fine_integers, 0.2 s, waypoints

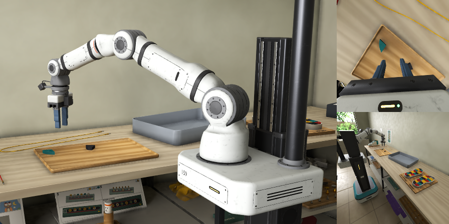R 373 -655 121, 0 -1 -100, -73 -68 0, 40. Base. Camera 811 1004 492, -48 -86 -19, -87 48 1
37320,-65454,12123,28739,-12563,32,4005,0,0,0

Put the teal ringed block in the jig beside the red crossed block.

41399,-65324,9597,28471,-13345,176,4005,1,-1,0
